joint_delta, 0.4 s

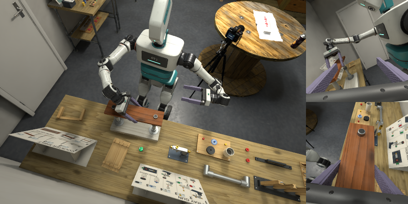R joints 92 10 -67 55 -73 89 -51, 556 48 264, -9 57 -82, 99 16 0, 100. L joints -10 54 41 110 -34 91 -73, 317 286 334, 13 -99 -7, -94 -10 -32, 128. Torso joints 334. Base. Camera 942 266 1194, -48 -15 -87, -37 93 5

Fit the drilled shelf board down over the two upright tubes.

R454518487536484463492490 L500500501500500500500500
